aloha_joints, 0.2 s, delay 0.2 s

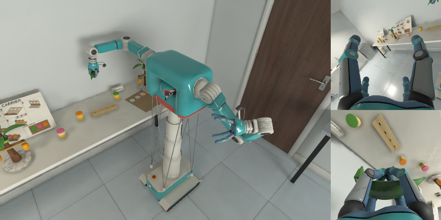R joints -21 91 21 97 89 -85 -3, 326 -626 345, 11 -4 -99, 99 8 10, 0, tips 0 -6 122, 7 0 122, 0 7 122, -7 0 122. L joints -19 35 80 124 -48 95 -110, 192 468 521, 71 -69 -14, -65 -73 21, 126, tips 0 73 123, 73 0 123, 0 -73 123, -73 0 123. Torso joints 623. Base. Camera 800 813 1163, -50 -58 -64, -77 64 2
[-0.332, 0.618, 1.394, 2.167, -0.839, 1.653, -1.924, 1.00, 0.000, 0.073, 0.123, 0.073, 0.000, 0.123, 0.000, -0.073, 0.123, -0.073, 0.000, 0.123, -0.361, 1.580, 0.369, 1.700, 1.555, -1.481, -0.050, 0.00, 0.000, -0.006, 0.122, 0.007, 0.000, 0.122, 0.000, 0.007, 0.122, -0.007, 0.000, 0.122, 0.623, 0.000, 0.000, 0.000]

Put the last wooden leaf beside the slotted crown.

[-0.334, 0.616, 1.399, 2.168, -0.835, 1.654, -1.925, 1.00, 0.000, 0.073, 0.123, 0.073, 0.000, 0.123, 0.000, -0.073, 0.123, -0.073, 0.000, 0.123, -0.371, 1.575, 0.383, 1.704, 1.551, -1.484, -0.050, 0.00, 0.000, 0.002, 0.118, -0.004, -0.002, 0.116, -0.001, -0.004, 0.116, 0.005, -0.002, 0.116, 0.623, -0.067, 0.000, 0.000]
